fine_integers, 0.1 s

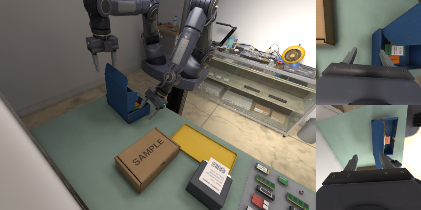R 600 -21 1113, 1 1 -100, -98 18 -1, 66. L 520 149 897, 43 -30 -85, -23 -95 22, 70. Base. Camera 959 497 1405, -66 -42 -63, -60 80 10
59985,-2092,111310,-20124,24021,1,6581,52033,14863,89715,27732,-2429,6775,7028,0,0,0

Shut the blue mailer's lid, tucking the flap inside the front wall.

59045,-1820,110036,-20126,24016,-5,6581,51941,14934,89154,27949,-2552,6691,6993,-3,0,4
